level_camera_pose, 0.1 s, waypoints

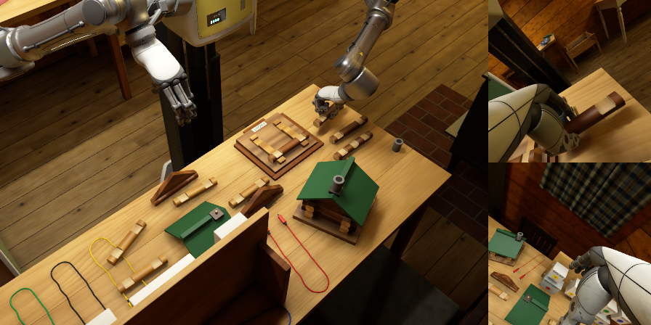R -157 717 779, 0 100 0, 67 0 -74, 104, tips 9 -10 133, 25 112 135, 7 113 135, -11 113 131. L 290 1135 1170, 0 100 -1, 76 -1 -65, 20, tips 16 -33 134, 26 -68 136, 7 -69 135, -11 -45 61. Base. Camera 1194, 0 77 64, 100 0 0
R461679445500600500567500426104t500500500i500500500m500500500r500500500 L572784542500600499576499435020t500500500i500500500m500500500r500500500 B500500500

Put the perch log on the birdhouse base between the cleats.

R461679444500600500567500426104 L562777539500600500577500436006t503472489i497517494m499514494r500499499 B501500500
